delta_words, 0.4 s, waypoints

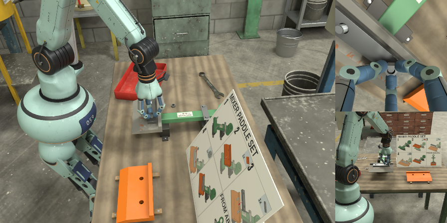R -91 661 828, 1 100 1, 29 1 -96, 13, tips 0 -15 146, 13 8 146, -13 7 147. Base. Camera 783, -3 62 78, 100 4 0

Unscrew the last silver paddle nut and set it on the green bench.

R left 1 tipnear 1 ccw 48 close 13t500513494i485491491m516490490 B500500500
